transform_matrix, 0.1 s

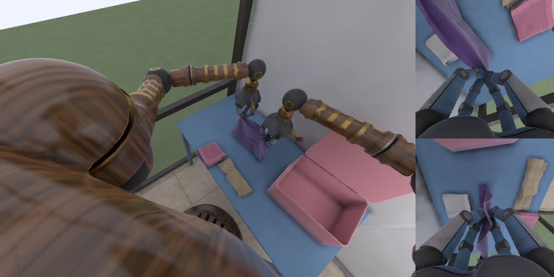R 620 15 1006, 0 0 -100, -43 91 0, 2, tips 0 -9 181, 15 4 180, 2 12 182, -14 -1 180. L 690 207 1018, 0 0 -100, -99 13 0, 3, tips 0 9 179, 13 1 178, 0 -13 179, -12 0 178. Base. Head 35 58. Camera 96 41 1685, 43 30 -85, 57 -82 0
right matrix: -0.905 -0.425 0.000 0.620 -0.425 0.905 0.000 0.015 0.000 0.000 -1.000 1.006; gripper: 0.002; thumb: 0.000 -0.009 0.181; index: 0.015 0.004 0.180; middle: 0.002 0.012 0.182; ring: -0.014 -0.001 0.180
left matrix: -0.134 -0.991 0.002 0.690 -0.991 0.134 -0.001 0.207 0.001 -0.002 -1.000 1.018; gripper: 0.003; thumb: 0.000 0.009 0.179; index: 0.013 0.001 0.178; middle: 0.000 -0.013 0.179; ring: -0.012 0.000 0.178
base: 0.000 0.000 0.000
head: 0.612 1.012

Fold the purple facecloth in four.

right matrix: -0.906 -0.424 0.000 0.610 -0.424 0.906 0.000 0.019 0.000 0.000 -1.000 0.994; gripper: 0.000; thumb: 0.000 0.003 0.174; index: -0.002 0.000 0.172; middle: 0.000 -0.005 0.171; ring: 0.001 0.000 0.172
left matrix: -0.135 -0.991 0.001 0.680 -0.991 0.135 -0.001 0.210 0.001 -0.001 -1.000 1.006; gripper: 0.000; thumb: 0.000 0.002 0.175; index: 0.003 0.000 0.172; middle: 0.000 -0.002 0.173; ring: -0.003 0.000 0.172
head: 0.611 1.012
